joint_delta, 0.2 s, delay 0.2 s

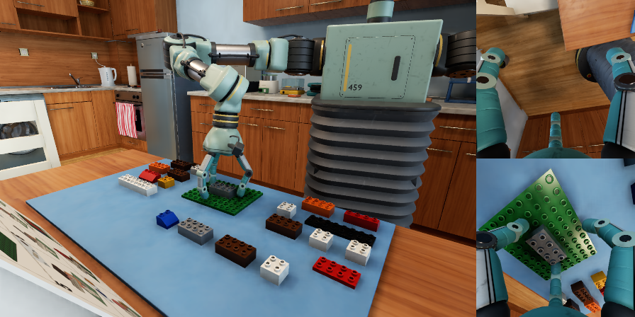R joints 96 65 -114 124 -132 85 -64, 413 -333 786, 13 -5 -99, 19 -98 7, 85, tips 0 -50 147, 43 25 146, -45 26 146. L joints 112 50 -96 95 -118 124 -87, 496 301 1010, 0 0 -100, 0 -100 0, 142, tips 0 82 147, 71 -41 147, -71 -41 147. Torso joints 277. Base. Camera 945 -98 1050, -90 -32 -31, -34 94 0

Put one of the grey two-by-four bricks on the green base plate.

R522505505509513520488498t500500500i500500500m503497500 B500500500
